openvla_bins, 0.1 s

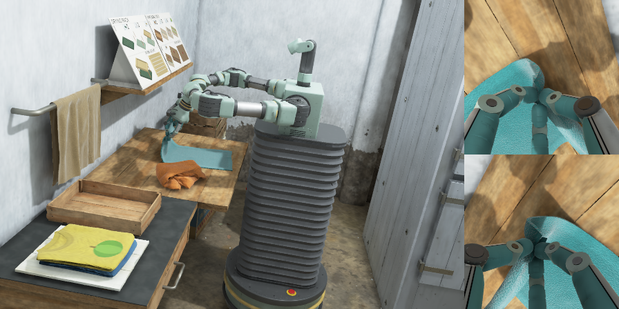R -292 -164 2217, -51 80 31, 86 46 22, 8, tips 0 -20 143, 2 -2 146, -13 0 145. L -296 -95 2035, -51 80 32, -86 -51 -11, 4, tips 0 5 146, 9 -7 146, -9 -8 142. Base. Camera 1593, 11 -93 -35

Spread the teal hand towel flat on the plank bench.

132 131 129 128 128 128 41 128 128 128 128 128 128 128 128 128 132 131 128 129 127 128 37 128 128 128 128 128 128 128 128 128 128 128 128
